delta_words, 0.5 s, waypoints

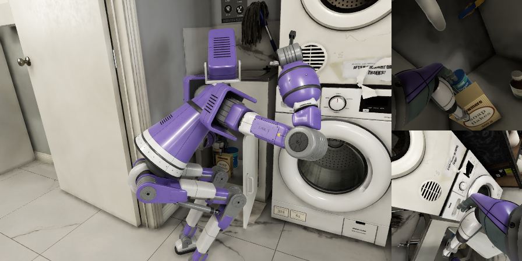R 343 157 1089, -26 18 95, 88 45 15, 96, tips 15 -12 123, 21 106 124, 4 106 125, -13 107 122. L 156 826 1814, 10 98 17, -54 20 -82, 85, tips 15 4 125, 21 -97 126, 4 -96 126, -13 -97 122. Camera 1140, -2 34 94, 100 7 0

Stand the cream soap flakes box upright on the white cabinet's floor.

R right 0 tipaway 0 L left 47 up 43 near 77 tipaway 3 cw 2 tipright 2 open 1t500500500i500499500m500499500r501500500
